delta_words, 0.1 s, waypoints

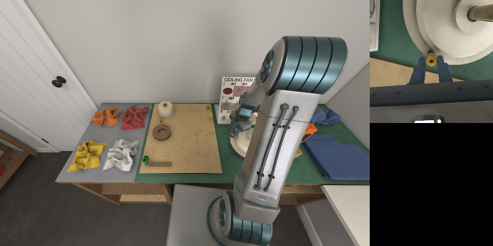R 277 612 446, 0 100 0, 37 0 -93, 21. Base. Camera 716, 0 77 64, 100 0 0

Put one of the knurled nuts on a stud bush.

R down 5 near 1 tipaway 0 close 4 B500500500
